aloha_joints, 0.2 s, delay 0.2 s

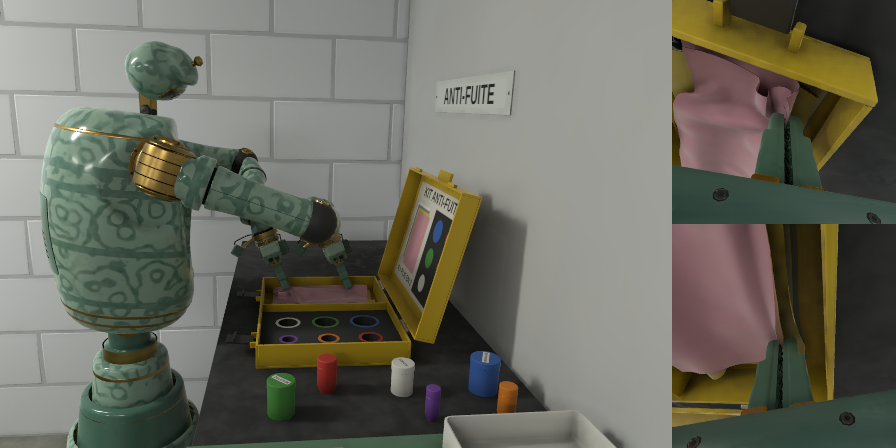R joints 76 17 -88 86 86 -116 126, 544 -106 864, 30 -29 -91, 33 93 -18, 2. L joints 90 11 -112 114 71 -75 118, 387 -49 864, 29 -27 -92, 33 93 -17, 3. Torso joints 322. Base. Camera -87 -1258 1328, 45 87 -22, 89 -45 2
[1.577, 0.197, -1.948, 1.984, 1.238, -1.301, 2.062, 0.02, 1.334, 0.293, -1.536, 1.493, 1.499, -2.018, 2.193, 0.02, 0.322, 0.000, 0.000, 0.000]

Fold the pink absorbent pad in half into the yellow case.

[1.578, 0.203, -1.945, 1.990, 1.234, -1.297, 2.063, 0.20, 1.339, 0.294, -1.534, 1.495, 1.506, -2.023, 2.194, 0.20, 0.322, 0.000, 0.000, 0.000]
